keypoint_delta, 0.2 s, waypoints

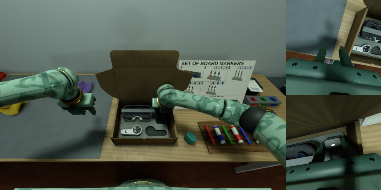R 102 562 367, 0 95 31, 100 0 0, 43. L -239 434 264, 0 99 13, 100 0 1, 35. Base. Head 0 50. Camera 624, 0 77 64, 100 0 0

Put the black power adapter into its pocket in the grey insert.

R500505499510501501490501501 L500500500
